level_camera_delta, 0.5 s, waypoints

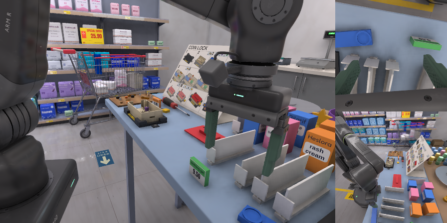R 124 175 291, 0 100 1, -69 -1 73, 96. Base. Camera 266, 1 33 94, 100 -3 0

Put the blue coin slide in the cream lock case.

R536527425499502500500 B500500500
